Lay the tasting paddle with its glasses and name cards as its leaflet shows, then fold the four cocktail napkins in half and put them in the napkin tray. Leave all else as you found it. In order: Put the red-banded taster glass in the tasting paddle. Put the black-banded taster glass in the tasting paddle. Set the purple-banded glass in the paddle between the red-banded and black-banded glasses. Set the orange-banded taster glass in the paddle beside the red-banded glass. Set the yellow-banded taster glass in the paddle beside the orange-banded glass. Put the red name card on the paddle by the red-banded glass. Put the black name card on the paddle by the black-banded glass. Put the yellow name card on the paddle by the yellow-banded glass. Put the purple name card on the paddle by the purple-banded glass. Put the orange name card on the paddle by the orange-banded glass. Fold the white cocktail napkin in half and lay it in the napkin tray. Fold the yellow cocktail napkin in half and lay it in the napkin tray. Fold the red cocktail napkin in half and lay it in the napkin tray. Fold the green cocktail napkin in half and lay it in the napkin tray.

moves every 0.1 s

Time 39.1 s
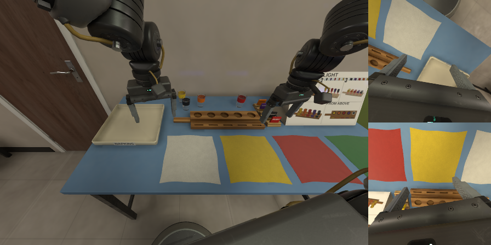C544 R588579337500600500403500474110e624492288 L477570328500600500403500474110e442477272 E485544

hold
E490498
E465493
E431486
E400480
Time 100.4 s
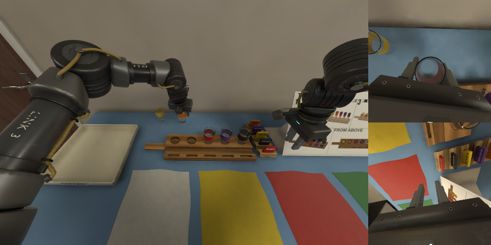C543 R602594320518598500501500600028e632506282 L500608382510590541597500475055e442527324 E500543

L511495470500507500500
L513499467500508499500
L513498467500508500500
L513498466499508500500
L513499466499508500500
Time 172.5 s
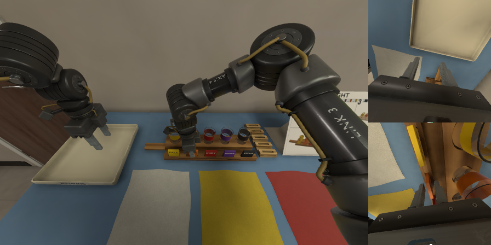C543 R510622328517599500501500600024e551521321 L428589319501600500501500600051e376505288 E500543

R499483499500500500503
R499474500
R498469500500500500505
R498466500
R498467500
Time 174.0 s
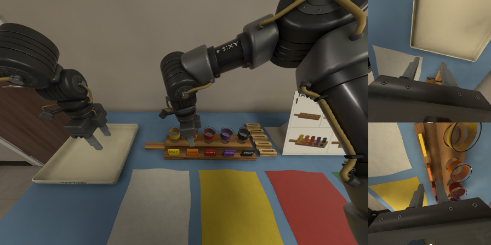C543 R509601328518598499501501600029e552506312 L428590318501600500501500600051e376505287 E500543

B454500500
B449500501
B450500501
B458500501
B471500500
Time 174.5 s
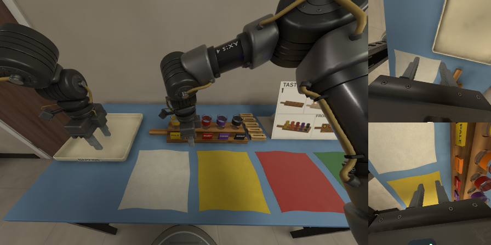C543 R509600329518598500501500600029e551506313 L428589319501600501501499600051e376506288 E500543

hold
hold
hold
hold
hold
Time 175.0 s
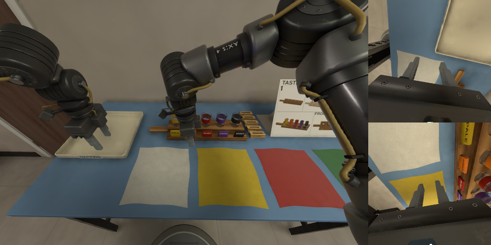C543 R509601328518598499501501600029e552506313 L428590319501600500501500600051e376505287 E500543

hold
hold
hold
R497505496500500501504 L506507499
R494510490500500503508 L512515496
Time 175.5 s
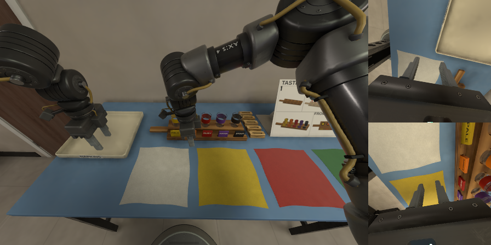C543 R509601328518598499501500600029e552506314 L428590319501600500501500600051e377506289 E500543

R490516484500500505500 L519523494
R488520482500500506505 L524529493
R487522480500500506500 L526532493
R486522480500500506505 L525532493
R486521479500500506500 L525531492e526512526
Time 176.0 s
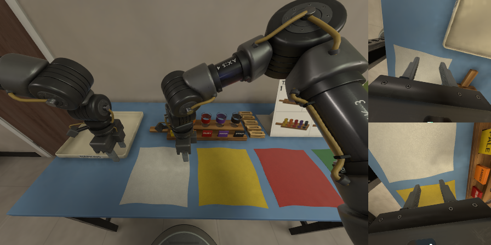C543 R502611318508600500501500600047e552514318 L441605315500600500501500600051e386512302 E500543

R486521480500500506503 L525531492500500500500
R489523483500500505500 L524531492
R492525488500500504500 L521532494
R495525493 L513532496
R498524497 L507530498
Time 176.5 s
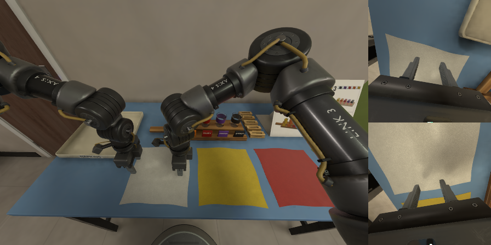C543 R497622311500600500501500600050e549524322 L451620312500600500501500600051e399522315 E500543

R499519499 L502524499
R500514499 L500518500
R501507500 L500510500
R501503500
R500500500
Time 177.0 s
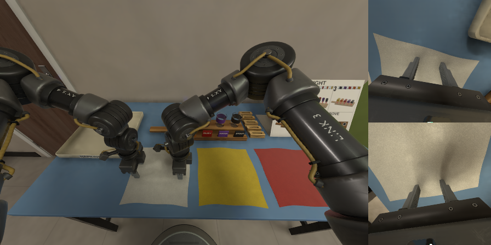C543 R497630311500600500501500600050e548529323 L452630312500600500501500600051e400529318 E500543

hold
hold
R500501499 L500501499
R500504499 L500504499
R500506498 L500505499
R500504499500499501500 L500504499
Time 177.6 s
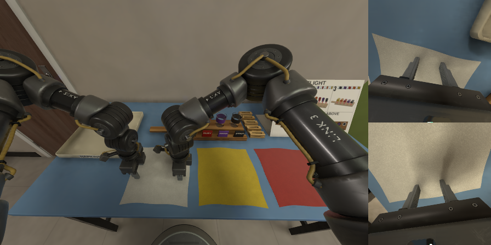C543 R497631310500600500501500600050e547530323 L452631312500600500501500600051e400530318 E500543

R500503500 L500503499
R500503500500500500500 L500503499500500500497
R500502500 L500503500500500500490
L500503500500500500490
hold
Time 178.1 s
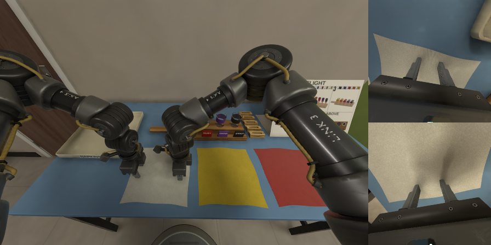C543 R497632311500600500501500600050e548530324 L452632312500600500501500600042e401531319 E500543

L500503500500500500508
hold
L500502500
hold
hold
R500502500500500500495 L500502500500500500496
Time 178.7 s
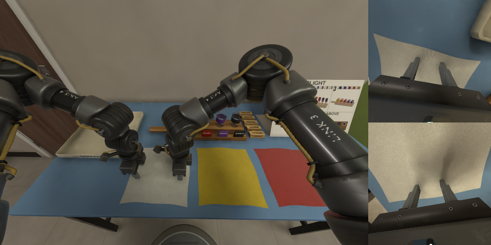C543 R497632310500600500501500600050e548530324 L452632312500600500501500600049e401530318 E500543

hold
hold
hold
L500503500
hold
R500502500500500500495 L500503500500500500495
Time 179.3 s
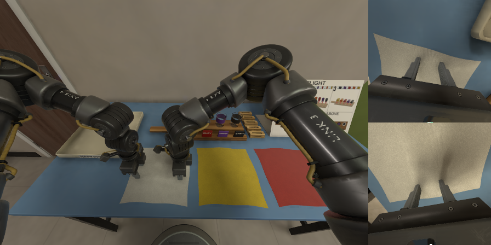C543 R497632310500600500501500600042e548530324 L452632312500600500501500600046e401531319 E500543

hold
L500502500
hold
R500503501500500500495 L499502501500500500495
hold
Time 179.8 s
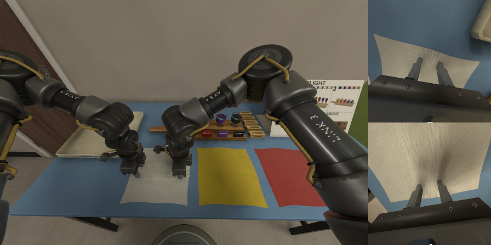C543 R497632310500600500501500600038e548530324 L452632312500600500501500600038e401531319 E500543

R500502500 L500503501
hold
R500502501500499500495 L500503501500500500495
hold
L499502500
R500503501
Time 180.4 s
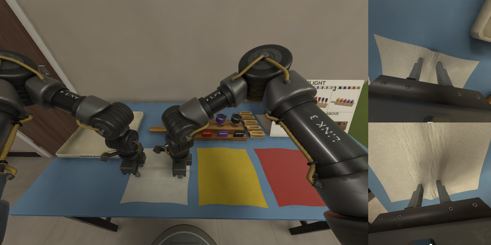C543 R497632310500600500501500600033e548530324 L452632312500600500501500600033e401531319 E500543

R500503501500500500495 L500503501500500500496
R500502501
hold
hold
R500503501500500500495 L500502501500500500494
hold
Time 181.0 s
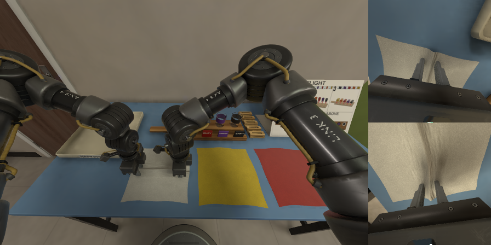C543 R497632310500600500501500600026e548530324 L452632312500600500501500600025e401531319 E500543

R500502500
L499503500
R500502501500500500495 L499503500500500500495
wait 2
R500503501 L500502501
R500503501500500500495 L500502501500500500495
